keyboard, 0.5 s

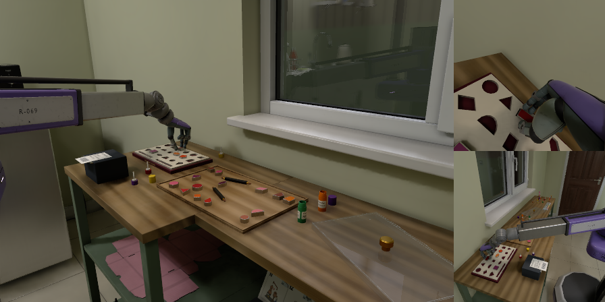R -204 392 1372, 3 100 0, 71 -3 71, 20, tips 15 28 123, 24 62 122, 7 64 123, -8 30 75, -18 31 67. Base. Camera 429, -1 29 96, 100 3 0

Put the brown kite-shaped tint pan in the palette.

> a2 r14 s1 j1 x10 thumb 0 9 -1 index 0 -2 0 middle 0 -6 -1 ring 0 1 4 little 0 1 3
